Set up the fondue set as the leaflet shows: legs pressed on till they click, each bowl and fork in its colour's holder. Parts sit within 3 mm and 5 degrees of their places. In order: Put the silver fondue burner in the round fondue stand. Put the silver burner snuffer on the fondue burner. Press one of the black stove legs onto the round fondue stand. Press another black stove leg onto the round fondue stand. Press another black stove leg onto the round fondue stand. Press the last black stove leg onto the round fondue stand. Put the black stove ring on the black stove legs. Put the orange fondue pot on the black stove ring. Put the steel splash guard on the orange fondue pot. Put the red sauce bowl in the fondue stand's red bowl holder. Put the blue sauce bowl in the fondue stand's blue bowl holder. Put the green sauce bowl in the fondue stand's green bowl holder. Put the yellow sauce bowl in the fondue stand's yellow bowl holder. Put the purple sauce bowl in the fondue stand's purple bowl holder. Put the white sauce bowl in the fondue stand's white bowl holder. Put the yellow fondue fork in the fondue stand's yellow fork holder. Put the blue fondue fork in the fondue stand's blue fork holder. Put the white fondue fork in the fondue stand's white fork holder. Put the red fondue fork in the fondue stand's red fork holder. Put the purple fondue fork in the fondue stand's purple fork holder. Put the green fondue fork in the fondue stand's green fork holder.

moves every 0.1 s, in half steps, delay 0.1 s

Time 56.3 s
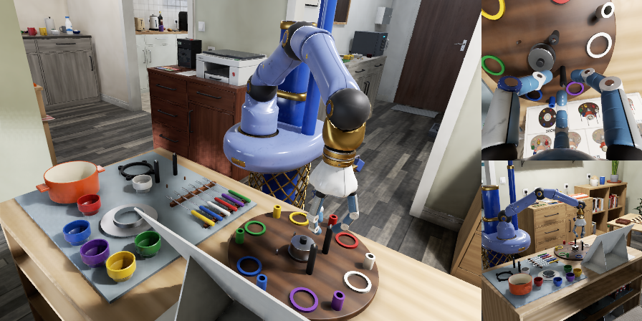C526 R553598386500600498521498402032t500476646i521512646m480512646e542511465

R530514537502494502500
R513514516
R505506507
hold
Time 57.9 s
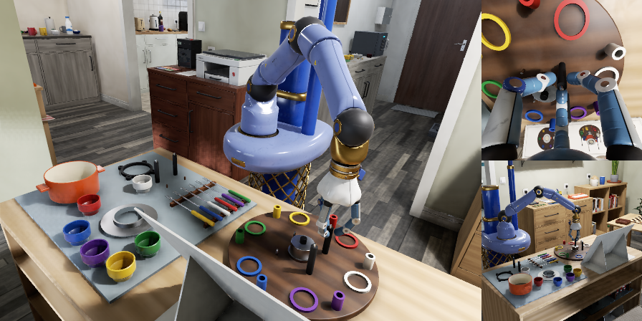C526 R558610393500600501525500403019t500482646i515509645m485508645e544513464

Rt500504501i497498501m503498501
Rt500502499i497498499m503498499
Rt500508496i490495495m510495495
Rt500502499i498499499m503499499
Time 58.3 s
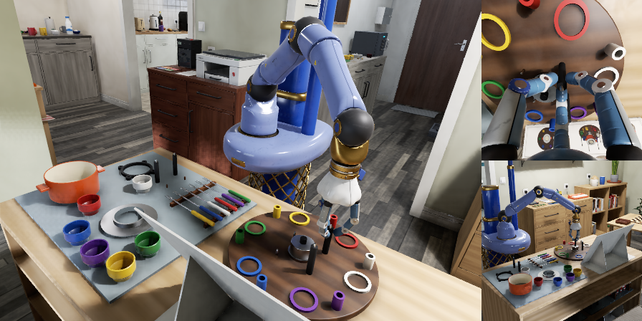C526 R558610393500600501525500403012t500486646i512507646m488507647e544513464

Rt500505498i494497497m506497497
Rt500508497i490494495m510494495
Rt500511495i486492492m514492492
hold
Rt500509496i488493493m512493493
Rt500508496i489494494m511494494
Ri490494494m510494494
Rt500507497i490494495m510495495
hold
Ri491495495m509495495
R500500500
R500504500t500506497
R500508500m508496495
R498508500i492496496m508496496
R498508500m509496496
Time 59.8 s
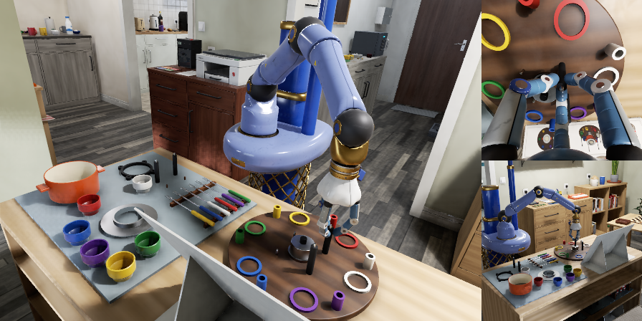C526 R558610393500600500525500403010t500487646i511506646m489506646e544513464

Rt500508497i489494495m511494495
Rt500509496i488494494m511494494
R500506500
R500500500t500508496i489494494
R500494500
R500492500i490494495m510495495
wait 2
